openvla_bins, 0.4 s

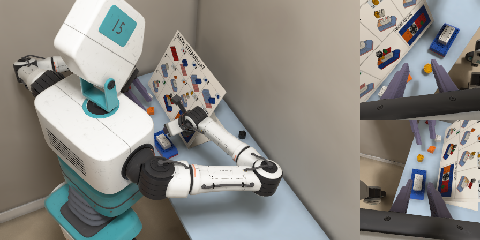R -32 30 1672, -33 14 93, 85 -38 36, 37. L -142 -66 1840, 53 70 48, -34 69 -64, 54. Base. Camera 1433, 2 -67 -74

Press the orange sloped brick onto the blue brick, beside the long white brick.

129 128 126 128 128 128 73 111 118 164 129 78 68 107 128 128 128
